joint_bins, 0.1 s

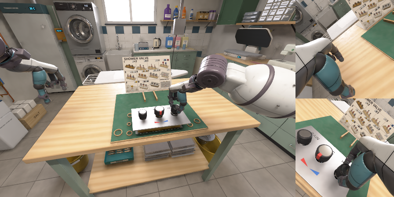R joints 100 65 -59 127 65 -77 44, 657 -233 134, 0 1 -100, 97 26 0, 20, tips 21 29 153, 23 85 154, 9 56 78. L joints 101 61 -46 113 69 -88 34, 724 312 236, 1 -1 -100, -99 16 -1, 58, tips 22 -4 153, 22 -112 154, 9 -54 93. Torso joints 389. Base. Head -10 33. Camera 239 -15 479, 83 -14 -55, -17 -99 0

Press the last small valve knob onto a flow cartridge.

127 128 128 128 127 129 128 11 128 128 128 128 128 128 128 128 128 128 128 128 128 128 128 128 125 128 128 128 128 128 128 128 128 128 128 128 128 128 128 128
